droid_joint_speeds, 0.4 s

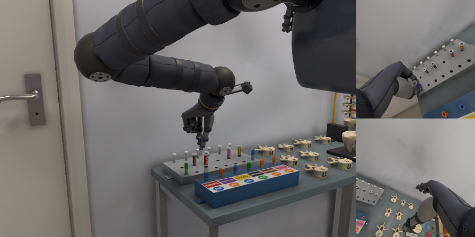R joints 92 50 -63 113 69 -97 57, 529 -206 438, 0 0 -100, 100 0 0, 96, tips 15 -12 123, 21 106 124, 4 106 125, -13 107 122, -28 104 102. L joints 62 40 -95 115 20 -81 96, 500 132 106, 7 1 -100, -98 -17 -7, 0, tips 15 -35 125, 16 -56 126, 7 -45 64, -10 -41 58, -22 -41 52. Torso joints 749. Camera -328 466 367, 93 -30 -21, -31 -95 -2

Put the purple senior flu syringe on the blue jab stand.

[-0.01, 0.00, 0.00, 0.01, -0.01, 0.01, 0.00, 0.00, 0.000, 0.000, 0.000, 0.000, 0.000, 0.000, 0.000, 0.000, 0.000, 0.000, 0.000, 0.000, 0.000, 0.000, 0.000, -0.12, -0.12, -0.13, 0.29, -0.19, -0.36, 0.26, 1.00, 0.000, 0.000, 0.000, 0.000, 0.000, 0.000, 0.000, 0.000, 0.000, 0.000, 0.000, 0.000, 0.000, 0.000, 0.000, 0.005]
